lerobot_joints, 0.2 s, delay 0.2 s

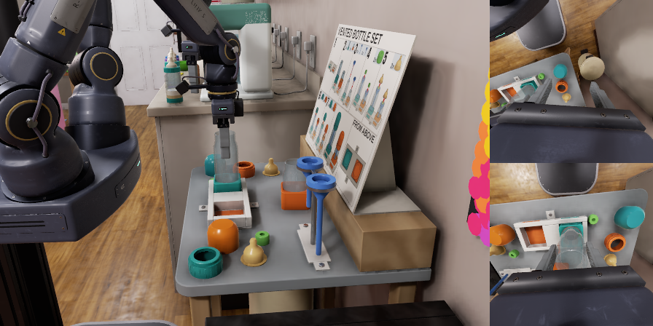R joints -43 45 -10 103 -14 45 43, 392 26 124, 0 -1 -100, -5 100 -1, 57. L joints 40 1 45 122 -23 62 -4, 326 243 232, 0 0 -100, 34 94 0, 75. Torso joints 537. Base. Camera 440 -873 432, 0 93 -36, 100 -1 -3
{"right_j1.pos": -42.7, "right_j2.pos": 45.1, "right_j3.pos": -9.9, "right_j4.pos": 102.8, "right_j5.pos": -13.5, "right_j6.pos": 45.3, "right_j7.pos": 42.8, "right_grip.pos": 52, "left_j1.pos": 40.2, "left_j2.pos": 0.6, "left_j3.pos": 44.7, "left_j4.pos": 121.8, "left_j5.pos": -23.4, "left_j6.pos": 61.6, "left_j7.pos": -3.7, "left_grip.pos": 68, "t1.pos": 537.3, "forward.pos": 0.0, "left.pos": 0.0, "turn_left.pos": 0.0}

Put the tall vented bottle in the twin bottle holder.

{"right_j1.pos": -42.7, "right_j2.pos": 45.4, "right_j3.pos": -9.9, "right_j4.pos": 102.8, "right_j5.pos": -13.5, "right_j6.pos": 45.0, "right_j7.pos": 42.8, "right_grip.pos": 71, "left_j1.pos": 40.3, "left_j2.pos": 0.6, "left_j3.pos": 44.6, "left_j4.pos": 121.9, "left_j5.pos": -23.3, "left_j6.pos": 61.5, "left_j7.pos": -3.8, "left_grip.pos": 68, "t1.pos": 537.3, "forward.pos": 0.0, "left.pos": 0.0, "turn_left.pos": 0.0}
